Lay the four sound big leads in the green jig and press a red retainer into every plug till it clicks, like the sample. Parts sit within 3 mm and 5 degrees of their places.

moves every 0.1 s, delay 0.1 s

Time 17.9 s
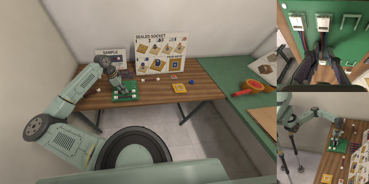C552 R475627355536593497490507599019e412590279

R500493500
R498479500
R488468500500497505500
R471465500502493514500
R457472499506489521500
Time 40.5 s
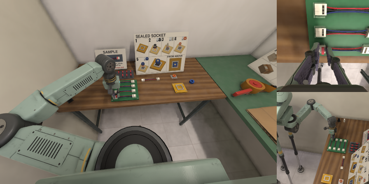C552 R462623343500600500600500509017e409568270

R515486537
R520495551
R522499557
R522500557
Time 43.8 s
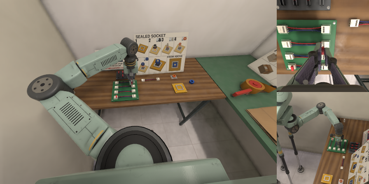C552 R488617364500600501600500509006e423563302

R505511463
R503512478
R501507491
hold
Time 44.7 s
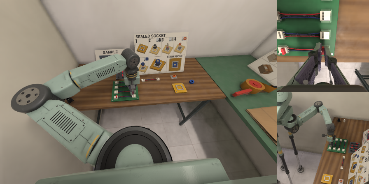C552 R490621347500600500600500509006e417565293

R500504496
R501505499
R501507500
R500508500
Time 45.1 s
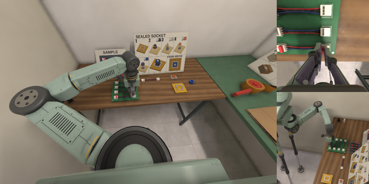C552 R490623345500600500600500509006e417566292

R500508500
R500503500
R500501500
R500500500
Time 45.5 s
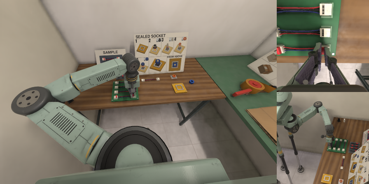C552 R490625345500600500600500509006e417567293

hold
hold
R500500500500500500515
R500500500500500500511
hold
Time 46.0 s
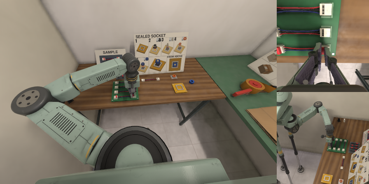C552 R490624345500600500600500509006e417567292

hold
hold
hold
R499494502
R497483505
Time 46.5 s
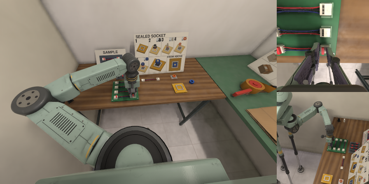C552 R490624345500600500600500509017e417567292

R492479516
R485486533
R480495547
R477499553
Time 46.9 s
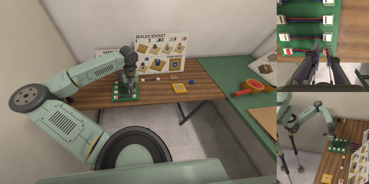C552 R487618352500600500600500509017e418564294

R476500555
R475500554
R475500554
R475500555
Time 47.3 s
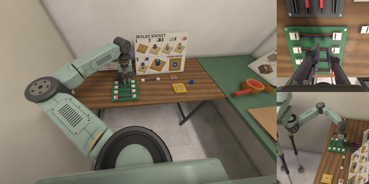C552 R478618374501600499600500509017e423564303

R478505550
R482514542
R488521528
R493523514
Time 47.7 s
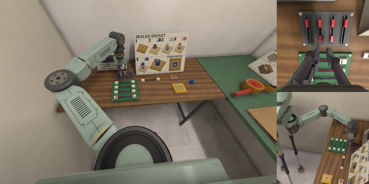C552 R469619392501600499600499509017e431566313

R498517504
hold
R500502500
hold
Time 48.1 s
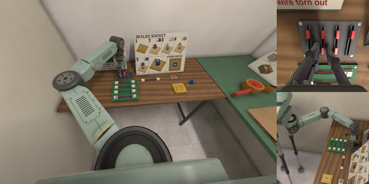C552 R467626398500600499600500509017e432569314

hold
R500500500500500500483
hold
hold
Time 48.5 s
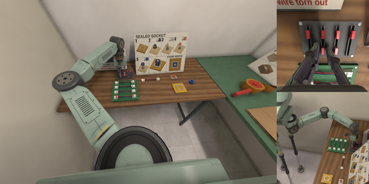C552 R467626398500600500600500509017e432569314

hold
hold
hold
R500493499
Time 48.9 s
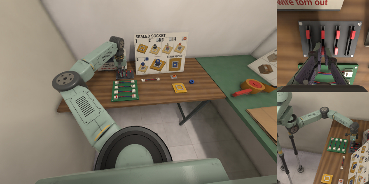C552 R467626398500600500600500509006e432569314

R500481499
R498475487
R495478468
R492486450
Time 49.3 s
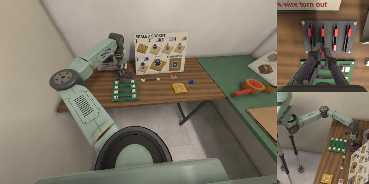C552 R467620396500600500600500509006e431566313

R491493441
R491499439e469504451
R491501440
R492505448
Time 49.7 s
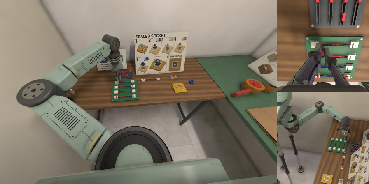C552 R463617374500600501600500509006e418564295

R494510460
R497512477
R499508489
hold
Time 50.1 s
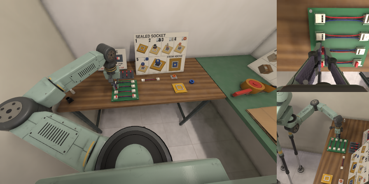C552 R461620357500600500600500509006e412567281

hold
hold
R500502496
R500504492
R500505493
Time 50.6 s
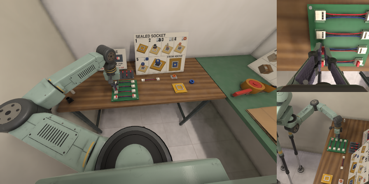C552 R461620356500600500600500509006e412567280

R500505496
R500506499
R500507500
R500508500
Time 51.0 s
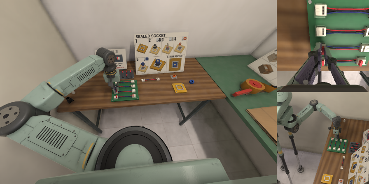C552 R461623354500600500600500509006e411568279

R500508500
R500503500
R500500500
R500500500500500500500
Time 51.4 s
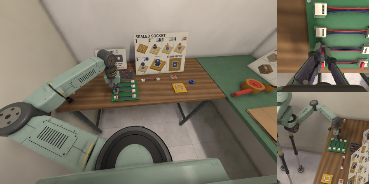C552 R461624354500600500600500509006e411569279

hold
hold
R500500500500500500514
R500500500500500500511
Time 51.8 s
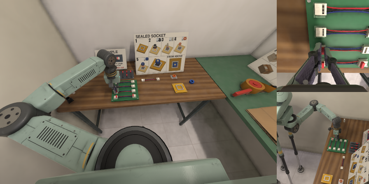C552 R461624354500600500600500509006e411569279

hold
hold
hold
hold
R500494502
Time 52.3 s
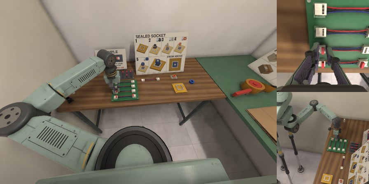C552 R461624354500600500600500509017e411569279

R502483506
R506479519
R512485537
R516495550
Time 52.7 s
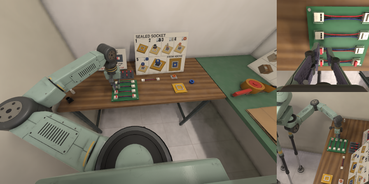C552 R462618359500600500600500509017e412566282

R519499556
R519500557
R519500558
R517505554
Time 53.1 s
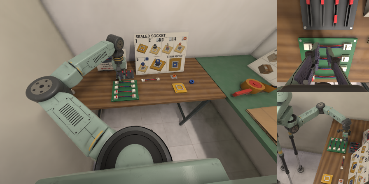C552 R469617379500600499600500509017e423564302

R515513545
R510520531
R505523515
R500519504
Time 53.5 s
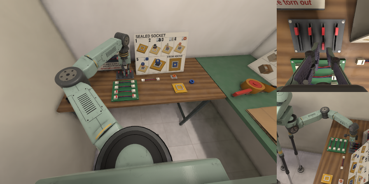C552 R475623398500600499600500509017e435566317

hold
hold
hold
R500500500500500500483
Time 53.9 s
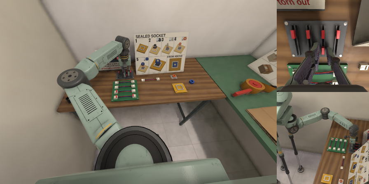C552 R475626398500600500600500509017e435569317

hold
hold
hold
hold
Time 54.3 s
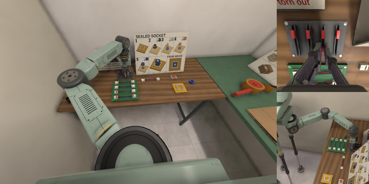C552 R475626398500600500600500509006e435569317

hold
R500498500
R500488499
R502477495
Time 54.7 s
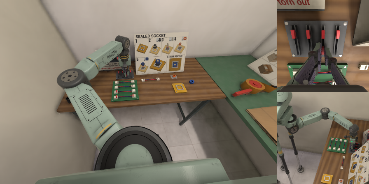C552 R475626398500600500600500509006e435568317

R508474479
R514480461
R518490447
R520497441
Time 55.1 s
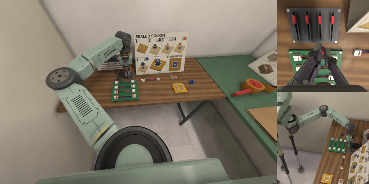C552 R479617388500600501600500509006e432564313

R521502441e480504475
R519503445e483503477
R515508457e488506484
R511511469e492504489
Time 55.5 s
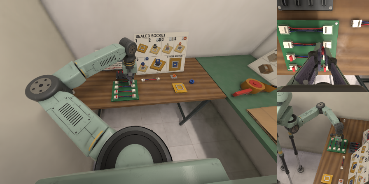C552 R487617365500600501600500509006e423563302

R506510484e496505495
hold
hold
hold
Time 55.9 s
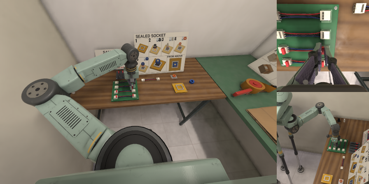C552 R489620359500600500600500509006e421565299

R500502496
R500504492
R500504493
R500504496
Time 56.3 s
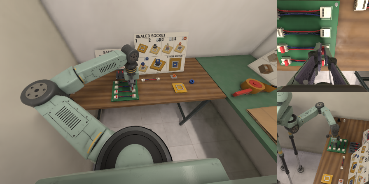C552 R489621357500600500600500509006e420565299

R500505499
R500507500
R500508500
R500509500
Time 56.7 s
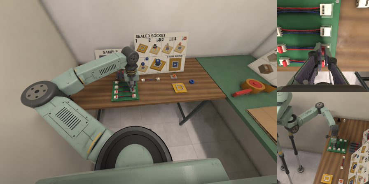C552 R489623356500600500600500509006e420566298

R500503500
R500501500
R500500500
hold
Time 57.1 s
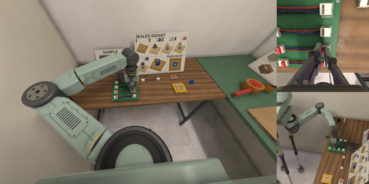C552 R489624356500600500600500509006e420567298

hold
R500500500500500500515
R500500500500500500511
hold
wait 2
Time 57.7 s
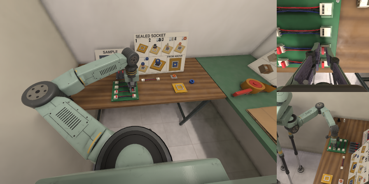C552 R489624356500600500600500509015e420567298

hold
R498494502
R496483506
R490479517
R480486533
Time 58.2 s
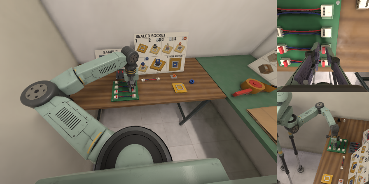C552 R488621357500600500600500509017e420565298

R472495545
R468499550
R468500551
R468500552
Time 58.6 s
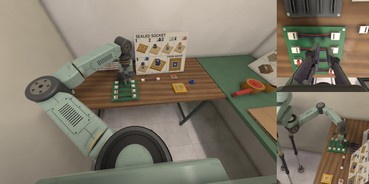C552 R478617374500600499600500509017e423564303

R468501552
R467501553
R469505549
R474513541
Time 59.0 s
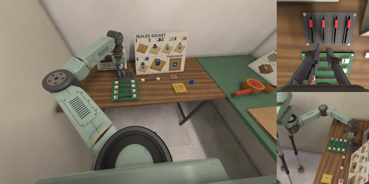C552 R465617395501600499600499509017e431565312

R482520528
R491522514
R498518505
hold
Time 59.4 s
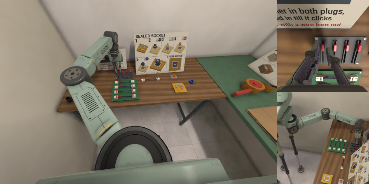C552 R458623407501600499600499509017e438568319

hold
hold
R500500500501500500483
hold
